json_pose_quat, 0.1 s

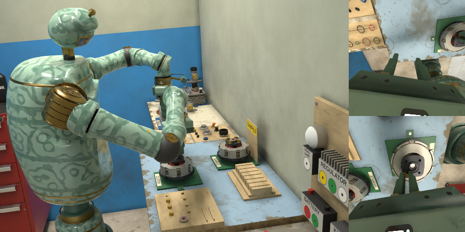R 407 16 948, 0 0 -100, -99 -16 0, 11. L 388 222 1045, 0 0 -100, -34 -94 0, 45. Base. Camera 242 -1300 1519, 11 94 -31, 99 -14 -7
{"right": {"position": [0.407, 0.016, 0.948], "rotation": [0.001, 0.761, -0.648, -0.002], "gripper": 0.011}, "left": {"position": [0.388, 0.222, 1.045], "rotation": [0.001, -0.985, 0.174, 0.001], "gripper": 0.045}, "base": [0.000, 0.000, 0.000]}

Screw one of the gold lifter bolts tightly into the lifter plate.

{"right": {"position": [0.407, 0.015, 0.949], "rotation": [0.000, 0.585, -0.811, -0.002], "gripper": 0.007}, "left": {"position": [0.388, 0.221, 1.045]}}
